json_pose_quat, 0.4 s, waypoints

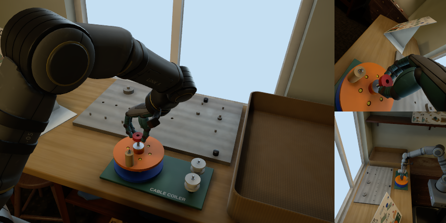R 470 -62 126, 0 0 -100, 26 97 0, 22, tips 13 21 104, 20 56 105, 5 56 105. Base. Camera -70 -318 613, 78 26 -56, 34 -94 4
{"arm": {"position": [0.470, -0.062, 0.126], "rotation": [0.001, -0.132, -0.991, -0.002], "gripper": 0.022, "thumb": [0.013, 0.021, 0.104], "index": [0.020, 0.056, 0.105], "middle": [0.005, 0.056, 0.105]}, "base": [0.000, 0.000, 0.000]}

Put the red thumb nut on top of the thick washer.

{"arm": {"position": [0.470, -0.063, 0.121], "rotation": [0.002, -0.134, -0.991, -0.001], "gripper": 0.007, "thumb": [0.014, 0.032, 0.102], "index": [0.019, 0.049, 0.103], "middle": [0.005, 0.050, 0.103]}, "base": [-0.001, 0.000, 0.000]}
